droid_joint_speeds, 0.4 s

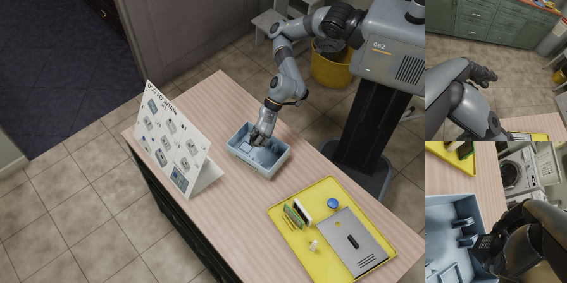R joints -21 52 -8 140 11 -69 13, 440 -338 132, 14 -41 -90, 95 31 1, 28, tips 17 24 124, 26 69 125, 6 69 125, -14 42 56. L joints -24 71 59 142 -109 88 -56, 414 309 397, 69 -45 -57, -32 -89 32, 96, tips 17 13 122, 29 -106 123, 6 -107 125, -18 -107 121. Torso joints 702. Camera 1154 7 1285, -45 -35 -82, -51 86 -9

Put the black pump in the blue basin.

[0.07, -0.24, -0.02, -0.15, -0.45, -0.52, 0.57, 0.86, 0.000, 0.000, 0.000, 0.000, 0.000, 0.000, 0.000, 0.000, 0.000, 0.000, 0.000, 0.000, 0.00, 0.00, 0.00, 0.00, 0.00, 0.00, 0.00, 0.00, 0.000, 0.000, 0.000, 0.000, 0.000, 0.000, 0.000, 0.000, 0.000, 0.000, 0.000, 0.000, 0.000]
